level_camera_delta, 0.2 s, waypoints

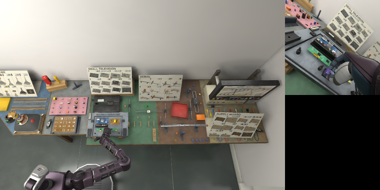R -305 1619 400, -4 100 3, 2 -3 100, 11, tips 13 27 104, 19 51 105, 6 51 105, -9 36 47, -18 35 43. Base. Camera 2472, 1 90 43, 100 -1 0

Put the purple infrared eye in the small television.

R500504500500500500489t502516494i499491497m499493497r500500500l500500500 B500500500
